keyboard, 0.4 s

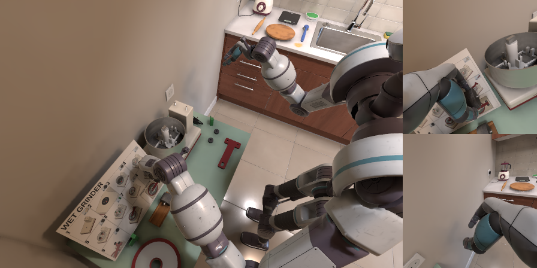R 165 660 978, -63 77 12, 18 -1 98, 17, tips 21 32 153, 23 84 155, 8 55 93. L -162 834 384, 2 100 5, 89 0 -45, 32, tips 21 -21 153, 22 -92 155, 8 -55 80. Base. Camera 1030, 4 81 59, 100 -4 0

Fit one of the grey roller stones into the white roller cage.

L> a4 r50 w75 e1 x16
